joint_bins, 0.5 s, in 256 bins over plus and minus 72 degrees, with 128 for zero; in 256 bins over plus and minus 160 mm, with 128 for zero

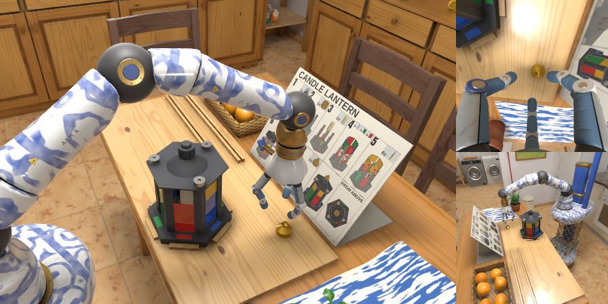R joints 6 55 -35 69 30 66 7, 584 -243 112, -2 0 -100, 67 -74 -1, 58, tips 0 -37 146, 32 18 147, -31 18 146. Torso joints 499. Base. Camera -13 -537 763, 63 48 -61, 62 -78 3

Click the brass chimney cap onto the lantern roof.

133 139 132 121 130 123 126 104 128 128 128 128 128 128 128 128 128 128 128 128 128
